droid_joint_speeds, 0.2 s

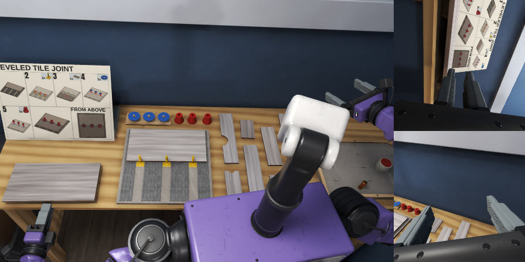R joints 147 122 77 144 61 76 -17, 415 -375 393, 94 16 -29, 23 -95 21, 94. L joints 96 127 41 99 49 -57 134, 336 570 53, 99 -17 -3, 2 -4 100, 18. Torso joints 732. Base. Camera -183 236 1048, 60 -16 -78, -19 -98 6

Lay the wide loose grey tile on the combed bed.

[0.00, 0.02, 0.01, 0.00, 0.01, 0.00, -0.02, 0.00, 0.24, -0.08, -0.26, -0.19, 0.09, -0.09, -0.02, 0.80, 0.001, 0.000, 0.000, 0.00]
